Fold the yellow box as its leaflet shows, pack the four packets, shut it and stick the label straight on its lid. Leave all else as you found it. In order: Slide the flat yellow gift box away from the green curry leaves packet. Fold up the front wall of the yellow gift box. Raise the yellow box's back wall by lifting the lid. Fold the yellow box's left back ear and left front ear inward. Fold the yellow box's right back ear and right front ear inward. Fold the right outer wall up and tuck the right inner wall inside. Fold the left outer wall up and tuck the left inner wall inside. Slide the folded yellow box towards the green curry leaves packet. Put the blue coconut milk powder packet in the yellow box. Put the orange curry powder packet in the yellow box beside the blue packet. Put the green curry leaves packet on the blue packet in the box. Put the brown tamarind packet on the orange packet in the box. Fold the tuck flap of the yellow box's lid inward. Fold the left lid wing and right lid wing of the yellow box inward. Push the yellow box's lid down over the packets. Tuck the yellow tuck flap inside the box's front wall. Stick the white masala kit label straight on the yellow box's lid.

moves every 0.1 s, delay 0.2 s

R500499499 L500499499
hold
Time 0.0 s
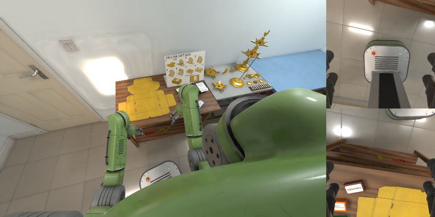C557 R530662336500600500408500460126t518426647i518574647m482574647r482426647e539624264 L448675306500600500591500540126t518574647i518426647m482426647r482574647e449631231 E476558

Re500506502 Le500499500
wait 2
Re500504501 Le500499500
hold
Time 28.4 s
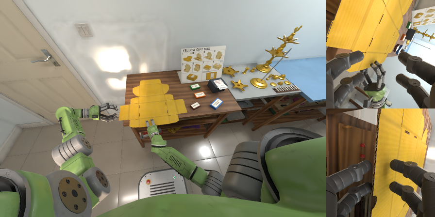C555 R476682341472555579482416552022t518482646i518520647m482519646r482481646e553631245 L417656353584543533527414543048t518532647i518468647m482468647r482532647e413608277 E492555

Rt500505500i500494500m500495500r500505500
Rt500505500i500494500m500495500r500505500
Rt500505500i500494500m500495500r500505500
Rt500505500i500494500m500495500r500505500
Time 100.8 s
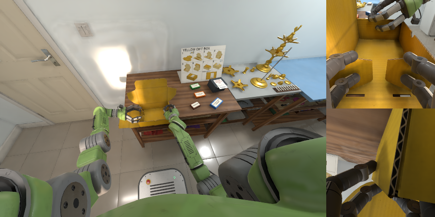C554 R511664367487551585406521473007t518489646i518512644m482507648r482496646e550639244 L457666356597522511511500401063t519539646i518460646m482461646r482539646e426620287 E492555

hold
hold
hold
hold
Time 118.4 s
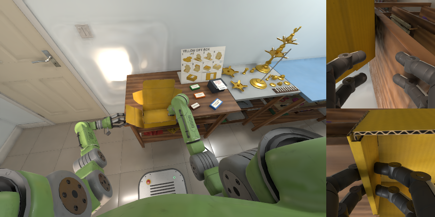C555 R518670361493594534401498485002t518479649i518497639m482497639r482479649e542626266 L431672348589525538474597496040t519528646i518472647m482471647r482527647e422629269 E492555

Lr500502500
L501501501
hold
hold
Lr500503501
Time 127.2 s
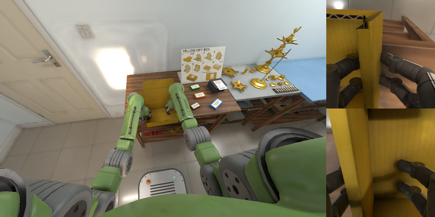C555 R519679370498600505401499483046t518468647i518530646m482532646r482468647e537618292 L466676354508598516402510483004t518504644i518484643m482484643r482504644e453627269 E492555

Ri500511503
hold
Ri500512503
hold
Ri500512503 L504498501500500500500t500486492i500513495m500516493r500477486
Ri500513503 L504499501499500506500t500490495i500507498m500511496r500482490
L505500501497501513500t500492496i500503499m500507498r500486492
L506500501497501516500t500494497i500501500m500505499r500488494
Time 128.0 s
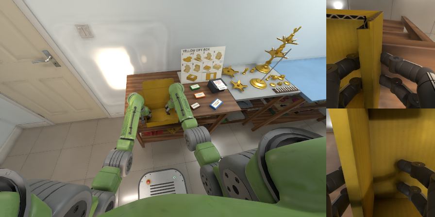C555 R519679370498600505401499483047t518468647i518531646m482532646r482468647e538618292 L466677355501599514402504483005t518505644i518484643m482484643r482504644e454626270 E492555

Ri500513503 L506500501497500516500i500500501m500503500r500489495
Ri500513503 L506500501498500511500t500496498i500499501m500501500r500490495
Ri500514503 Lr500491495
Lt500496498i500499500m500499500r500491495
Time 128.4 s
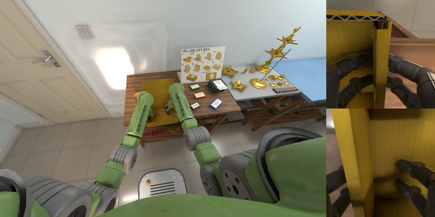C555 R519679370498600505401499483047t518468647i518531646m482532646r482468647e537618292 L466677355483598511403485483007t518505644i518482644m482484644r482505645e458624274 E492555

Lt500497498i500498500
Li500501500m500497501r500490496
Ri500515503 Lt500497499r500491496
Li500501500m500502500r500492497
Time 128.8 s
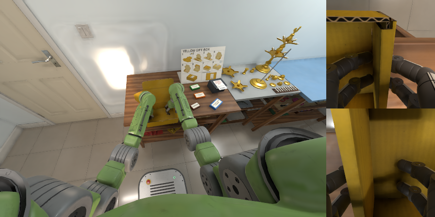C555 R519679370498600505401499483047t518468647i518531646m482532646r482468647e537618292 L467677355483598511403485483008t519506644i518481644m482482644r482506644e458624274 E492555

Lt500498499m500502499r500493497
Ri500515503 Lt500499499m500501500r500497499
L503499500t500500499i500499500m500498500r500500499
Ri500516503 L503498500t500501500i500498500r500501500
L502498500t500501499i500497500m500497500
L501497500t500501499i500497500m500496500r500500499
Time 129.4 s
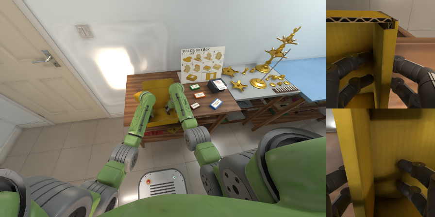C555 R519679370498600505401499483048t518468647i518532647m482532646r482468647e537618292 L467677355483598511403485483011t519508645i518482644m482482644r482509645e458624274 E492555

Ri500515502 L501496500t500505500i500494501m500494501r500504500
L500491500501500499500t500517501i500488502m500487502r500517500
Ri500515502 L500486500501500497500t500520501i500486502m500486502r500523500
L499489500500500497500t500513501i500491501m500490501r500516500
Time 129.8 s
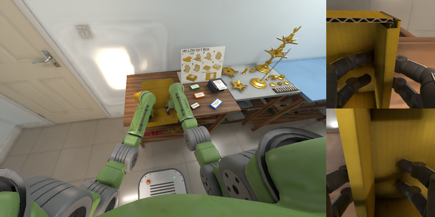C555 R519679370498600505401499483049t518468647i518532647m482532646r482468647e537618292 L467675355483598511403485483021t519513645i518476645m482476645r482513646e458624274 E492555

Li500497500m500497500r500506500
Li500501500m500501500
Li500503500m500503500
Li500504500m500504500
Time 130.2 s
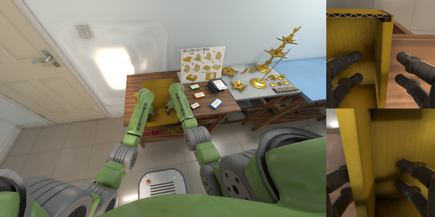C555 R519679370498600505401499483049t518468647i518532647m482532646r482468647e537618292 L467672355486598512402488483048t519530646i518466646m482465646r482531646e457623274 E492555

hold
L499500499
L498500499
hold
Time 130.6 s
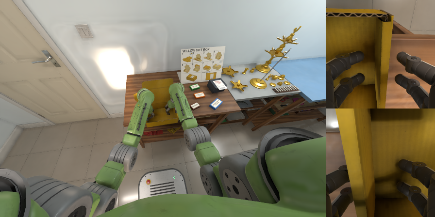C555 R519679370498600505401499483049t518468647i518532647m482532646r482468647e537618292 L467672355486598512402488483044t519530646i518470646m482469646r482530646e457623274 E492555

hold
Ri500514502
hold
L499493501499500500500
L497479503496500499500e501490512
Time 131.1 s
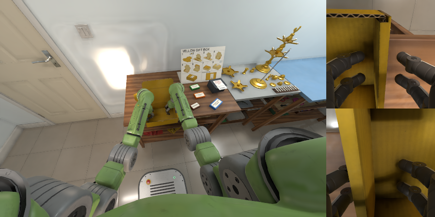C555 R519679370498600505401499483049t518468647i518532647m482532646r482468647e537618292 L467672355486598511402488483044t519530646i518470646m482469646r482530646e457623274 E492555

L495470505495500499500e501485519
L493470505495500499500
L489477502496500499500
L483488498
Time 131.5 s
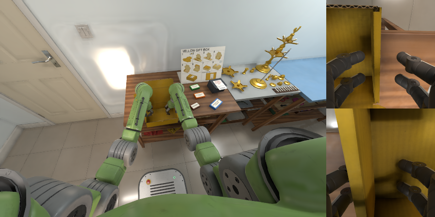C555 R519680370498600505401499483049t518468647i518532646m482532646r482468647e537618292 L464660356487599505402488484044t519530646i518470646m482469646r482530646e457618279 E492555

L483496497499500500500
L490500498
hold
hold
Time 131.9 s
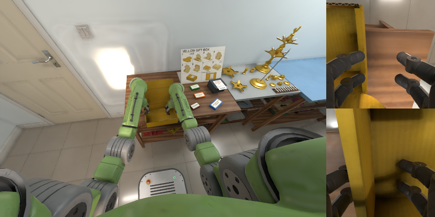C555 R519680370498600505401499483048t518468647i518532646m482532646r482468647e537618292 L459658356488599504402488484044t519530646i518470646m482469646r482530646e455616280 E492555

hold
L501504500499499500500
L503509500
L502510500500499500500
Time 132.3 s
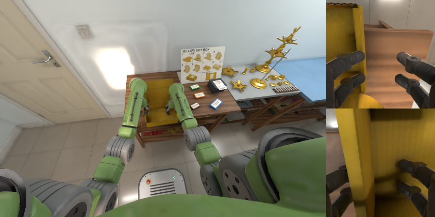C555 R519680370498600505401499483049t518468647i518532646m482532646r482468647e537618292 L459659356487599503402488484044t519530646i518470646m482469646r482530646e455616280 E492555

L500509499
L498512499r500500501
L498515499i500497502m500500501
L497518498i500495503
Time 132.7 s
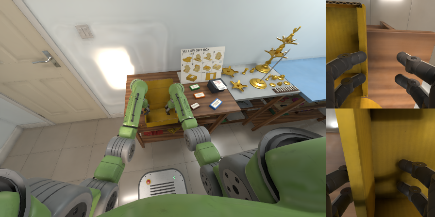C554 R519680370498600505401499483049t518468647i518533647m482532646r482468647e536618292 L460661357489599504402489483040t519530646i518474644m482471645r482530646e455617281 E492555

L495520498499500502500m500498502
Ri500511502 L495520498i500492505
Li500491506m500496503
Ri500509502 Li500489506
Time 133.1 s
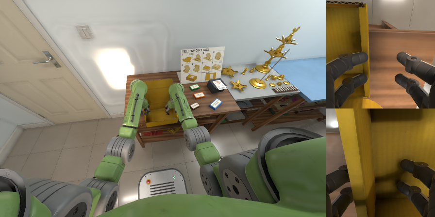C554 R518680371498600505401499484052t518468647i518535647m482532646r482468647e536618293 L461662357490599504402491483038t519530646i518475643m482473645r482530647e455617281 E492555

Li500488506m500494503
Ri500508502 Li500487507
Li500486507m500493503
Ri500507501 Li500485507
L494522498i500484507m500497501
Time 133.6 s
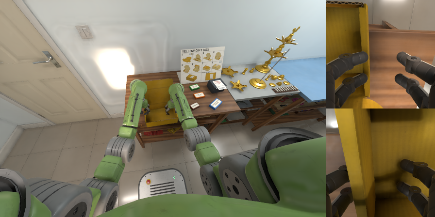C554 R519680371498600505401499484051t518468647i518535647m482532646r482468647e536618293 L461661357490599504402491483039t519530646i518475644m482470647r482530647e455617282 E492555

L494523497i500482507m500502499
Ri500506502 Li500481507m500503498
R499507498i500505502 L494521497
R501501498501500498500 L494514498i500481507
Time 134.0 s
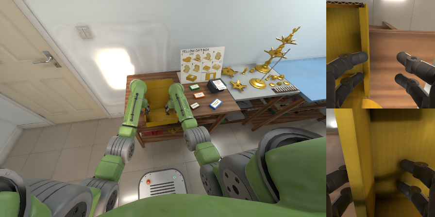C554 R518680371498600506401499484051t518468647i518535647m482532646r482468647e536618293 L460662358491600503402491484039t519530646i518475644m482468648r482530647e454617282 E492555

R503495498503500499500i500504502 L495505498i500481507
R506489496509500500500i500501501 L495497497i500482506
R510484492515500502500i500496499 L493491497i500484504
R512483488518500503500i500494498 L487487496
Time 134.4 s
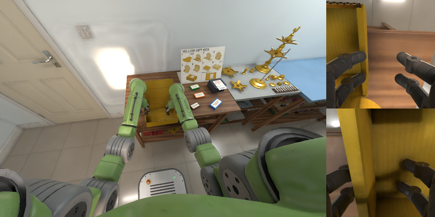C555 R520678369498600508401499484055t518468647i518539649m482532646r482468647e538619287 L460660356490599502402490484044t519530646i518469648m482470647r482530647e455615281 E492555

R512483487518499503500i500495498 L481485493i500504498
R507489491512499502500i500497499 L485490494i500512496
R502496496 Li500512496
R500500500i500499500
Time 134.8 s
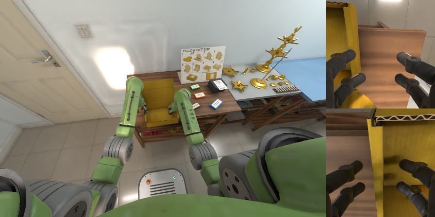C555 R524671365494594533402500483049t518468647i518533646m482532646r482468647e542625270 L453655354487599503402488483051t519530646i518463649m482470647r482530647e453614279 E492555

Li500503499
hold
hold
R500499497 L501498497
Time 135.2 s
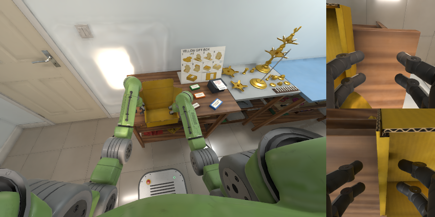C555 R525671365494594533401500483049t518468647i518532647m482532646r482468647e543625269 L453655354487599503402488483044t519530646i518469647m482470647r482530647e453614278 E492555

R500499497
hold
L500500499
hold
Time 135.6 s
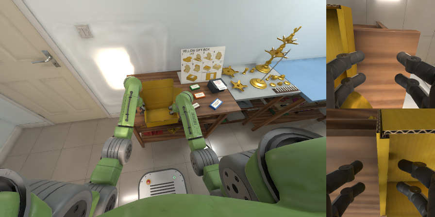C555 R525671365494594534401500483049t518468647i518532647m482532646r482468647e543625269 L453655354487599503402488483044t519530646i518470647m482470647r482530647e453614278 E492555

hold
Rt500505500i500495500m500495500r500505500 L487493492511500498500
L475486485521501497500
Rt500505500i500495500m500495500r500505500 L470483483523499496500
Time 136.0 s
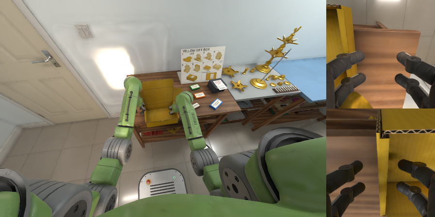C555 R525671364494594533401500483048t518468647i518532647m482532646r482468647e543625268 L453655354487599504402488483044t519530646i518470647m482470647r482530647e452616274 E492555

Rt500505500i500495500m500495500r500505500 L472483487519496495500
Rt500505500i500495500m500495500r500505500 L477485496512491492500
Rt500505500i500495500m500495500r500505500 L483486505504486490500
Rt500505500i500495500m500495500r500505500 L487487511497483487500
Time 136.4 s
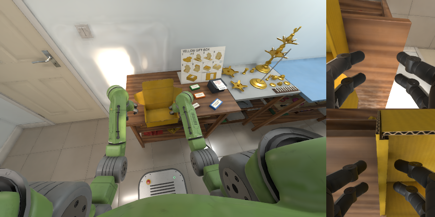C555 R525671365494594534401500483033t518476647i518525647m482524646r482475647e543625270 L440647350495594535403504475044t519530646i518470647m482470647r482530647e448624260 E492555

Rt500505500i500495500m500495500r500505500 L489486513493481485500
Rt500505500i500495500m500495500r500505500 L489486514492479485500
R499499499t500505500i500495500m500495500r500505500 L489485513492479485500e487476529
R493499503500501500500t500505500i500495500m500495500r500505500 L489486513492479485500
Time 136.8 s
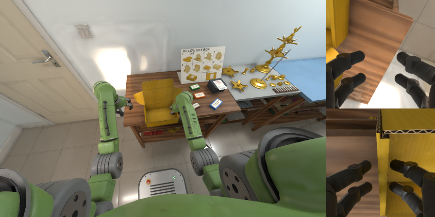C555 R525671364494594533401500483022t518482647i518520647m482519646r482480647e543625269 L436642354504596529414518453044t519530646i518470647m482470647r482530647e443615269 E492555

R486498508t500505500i500495500m500495500r500505500 L489486513492479485500
R482498511500501500500t500505500i500495500m500495500r500505500 L490486514492479484500
R482499511501502500500t500499500i500495500m500495500r500505500 L490486514492480484500
R483499511i500495500m500499500r500505500 L489487513492480485500
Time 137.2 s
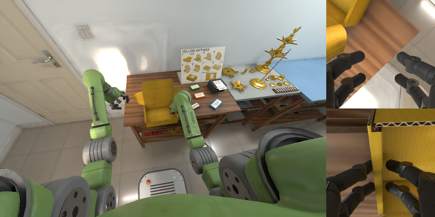C555 R521671367494594533401500484011t518487647i518514647m482513647r482486647e541624273 L432636360518596520438527426044t519530646i518470647m482470647r482530647e437604280 E492555

R483498510500501500500t500501500i500499500m500499500r500501500 L489486512492479485500
R483498511500501500500t500512496i500488494m500487494r500513494 L490486513493479485500
R485498510500501500500t500520491i500476487m500474487r500525487 L490487513493479485500
R491498506t500524487i500469480m500466479r500532480 L489487512492479485500
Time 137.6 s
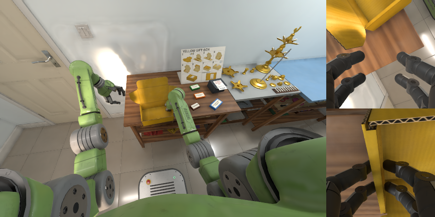C555 R513671373496594534401500486006t518488647i518510646m482512647r482490647e538623278 L427630367537592516475527407044t519530646i518470647m482470647r482530647e430593287 E492555

R497499501r500531481 L489486512492480485500e482486513
Rm500468480 L490486512493480485500e483491512
L491488511493480486500e484494509
L495491507496488491500e490496505
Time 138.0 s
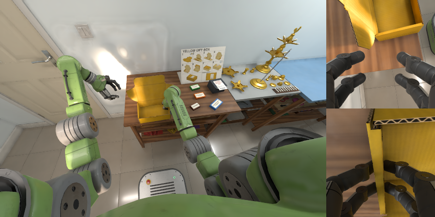C555 R510670374496594534401500487003t518490646i518509646m482510646r482491646e537622280 L424624372550585518505518402044t519530646i518470647m482470647r482530647e423586292 E492555

Le496500502
L501499499500499500500
hold
hold
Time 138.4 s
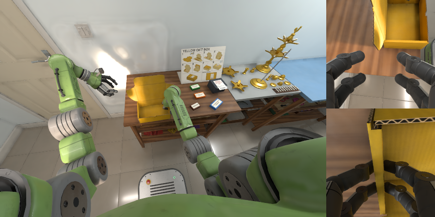C555 R510670374496594534401500487003t518490646i518509646m482510646r482491646e537622280 L422622375556580521521511403044t519530646i518470647m482470647r482530647e421585293 E492555

hold
hold
R501499500
L502499499
hold
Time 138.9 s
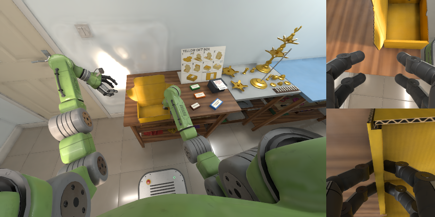C555 R510670375496594534401500487003t518490646i518509646m482510646r482491646e537622280 L422622375556580521521511403044t519530646i518470647m482470647r482530647e421585293 E492555

hold
hold
B503497500
B511490501
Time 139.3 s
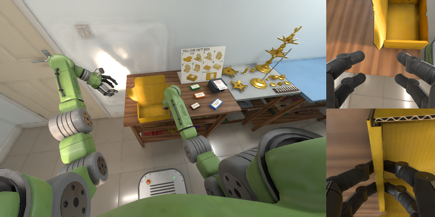C555 R510670375496594534401500487003t518490646i518509645m482510646r482491646e537622280 L422621375556580521521511403044t519530646i518470647m482470647r482530647e421585293 E492555

B522479501
B532469502
B539462502
B542461502
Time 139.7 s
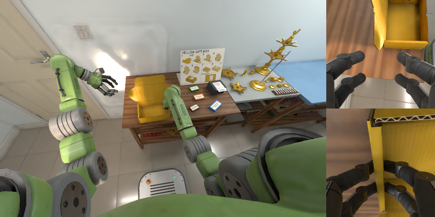C554 R512669376496594534401501487003t518490646i518509645m482510646r482491646e537622280 L423621376556580522521511403044t519530646i518470647m482470647r482530647e421585293 E492555

B538464501
B531470501
B521480501
B509491501
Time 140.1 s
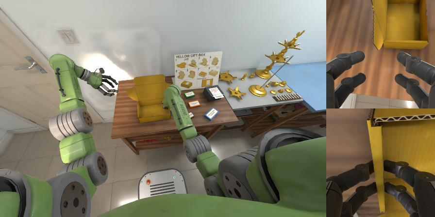C555 R510670374495594534401500487003t518490646i518509645m482510646r482491646e535621278 L421622374555581521521510403044t519530646i518470647m482470647r482530647e419585291 E492555

hold
hold
hold
hold
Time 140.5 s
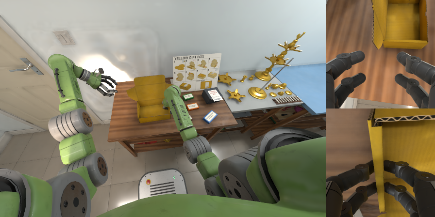C555 R510669374496594534401500487003t518490646i518509645m482510646r482491646e537622280 L422621374556580521521511403044t519530646i518470647m482470647r482530647e421585293 E492555

hold
hold
Rt500523487i500470482r500530482 L501499499
hold
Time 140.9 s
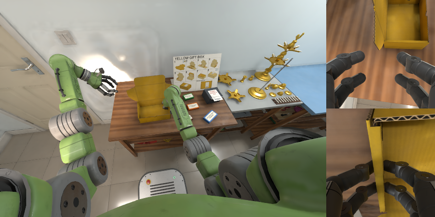C555 R510670375496594534401500487003t518490646i518509645m482510646r482491646e536622280 L422622375556580521521511403044t519530646i518470647m482470647r482530647e421585293 E492555

hold
R500498499t500519491i500475487m500474486r500525487
Rt500507497i500490496m500489496r500510496
R501497500t500499500i500501500m500501500r500499500
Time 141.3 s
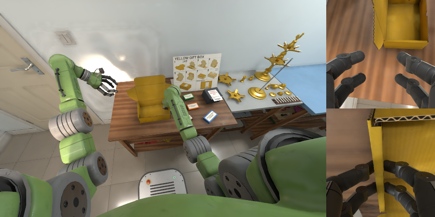C555 R510670375496594534401500487003t518490646i518509646m482510646r482491646e537622281 L422622375556580521521511403044t519530646i518470647m482470647r482530647e421585293 E492555

R501495499t500499500
R501484499t500499499i500501499m500501499r500499499
R501472499t500498499i500501499m500501499r500499499
R501466499t500495500i500505500m500504500r500495500
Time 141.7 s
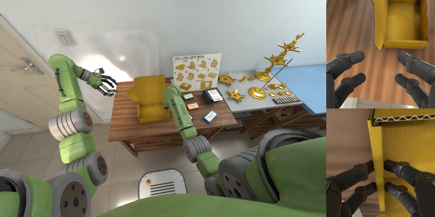C555 R510665375496594534401500487009t518487646i518512646m482513646r482488646e537621281 L422622375556580521521511403044t519530646i518470647m482470647r482530647e421585293 E492555

R504469500499499500500t500489500i500511500m500511500r500489500
R525481504496493499500t500485501i500516501m500516501r500484501
R547494509493487498500t500483501i500518501m500518501r500482501
R558503508492485498500t500483500i500519500m500518500r500481500
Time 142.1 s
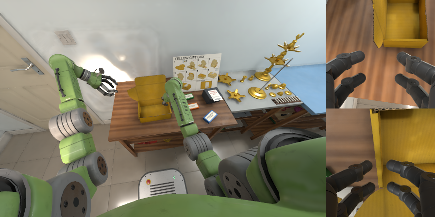C555 R517655376494595530402501480035t518473647i518524646m482525647r482476646e538616284 L422622375556580521521511403044t519530646i518470647m482470647r482530647e421585293 E492555

R559504504493485498500t500483500i500519500m500518500r500481500
R558505496495487499500t500483500i500519500m500518500r500481500
R557506489497488499500t500483500i500519500m500518500r500481500
R555507483499490499500t500483500i500518500m500518500r500482500
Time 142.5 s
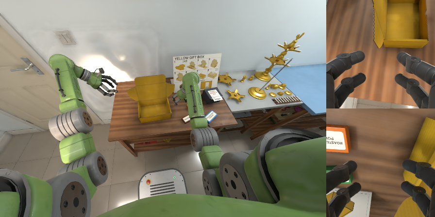C555 R542657376491598520408499460081t518451647i518547647m482547647r482452647e546614288 L422622375556580521521511403044t519530646i518470647m482470647r482530647e421585293 E492555

R555507479500491499500t500482500i500518500m500518500r500482500
R555508478500491499500t500483499i500517500m500518499r500482499
R555508478500491499500t500486497i500516497m500516497r500484497
R554509478500491500500
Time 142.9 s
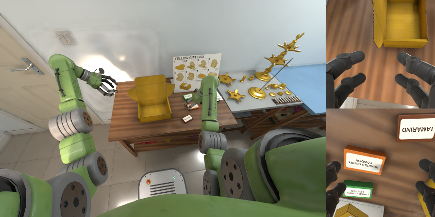C555 R562660369489598518414500448122t518430647i518568647m482568647r482431647e554617284 L422622375556580521521511403044t519530646i518470647m482470647r482530647e421585293 E492555

R554508478500491500500t500496498i500505498
R555507478500491499500
R551507479500492499500
R531504486500495499500
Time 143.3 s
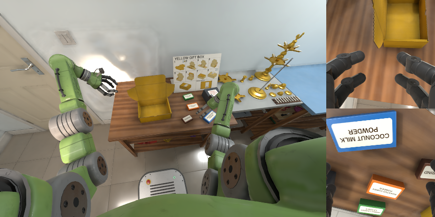C555 R588664358486598516423500436126t518422644i518578644m482578645r482422644e561618280 L422622375556580521521511403044t519530646i518470647m482470647r482530647e420585293 E492555

R511501494
hold
hold
hold
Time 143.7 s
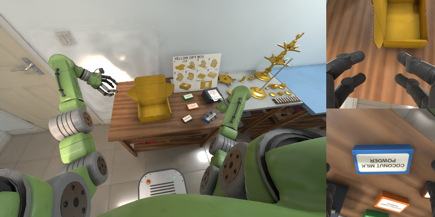C555 R593665356486598516425500434126t518422644i518578644m482578645r482422644e564618280 L422622375556580521521511403044t519530646i518470647m482470647r482530647e420585293 E492555

hold
hold
R499499499
hold
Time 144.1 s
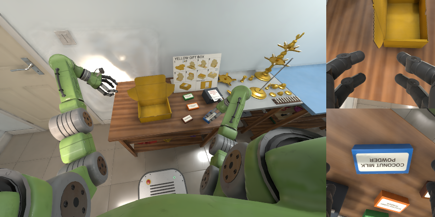C555 R593665356486598516425500434126t518422644i518578644m482578645r482422644e564618280 L422622375556580521521511403044t519530646i518470647m482470647r482530647e420585293 E492555

hold
hold
R498515499t500507502i500495502m500495502r500505502
R495531499
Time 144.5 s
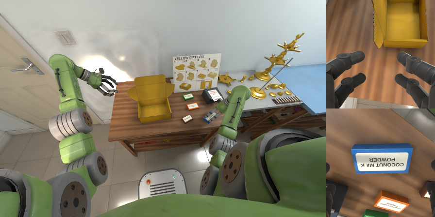C555 R593665356486598516425500434126t518422644i518578644m482578645r482422644e564619280 L422622375556580521521511403044t519530646i518470647m482470647r482530647e421585293 E492555

R495535500t500505502i500496502r500505502
R498528501500501500500t500500501i500496501m500495501r500504501
R499516500t500500501i500494500m500494500r500506500
Rt500502500m500495500r500505500
